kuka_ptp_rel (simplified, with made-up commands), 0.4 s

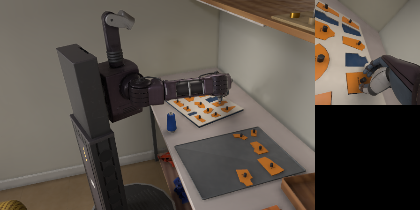R joints 88 24 -110 70 96 -31 1, 620 -31 33, 1 3 -100, 72 70 2, 24, tips 12 21 105, 20 58 106, 5 58 105, -8 33 55, -18 33 50. Torso joints 568. Base. Camera -346 -1002 782, 43 76 -49, 84 -53 -8

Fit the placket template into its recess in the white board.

PTP_REL {A1 4.21, A2 6.07, A3 -2.74, A4 7.11, A5 -3.40, A6 -0.02, A7 6.71}
GRIP(24.3)
SET_torso({t1 1.5})
